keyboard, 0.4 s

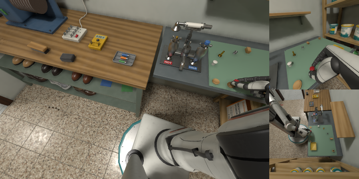R 543 490 296, -25 76 60, 92 -1 39, 8, tips 22 46 176, 22 86 178, 10 64 89, -15 60 80, -31 59 73. Base. Head 20 63. Camera 1398, 0 89 46, 100 0 0

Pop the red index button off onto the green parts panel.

> f4 i2 e1 j1 x8
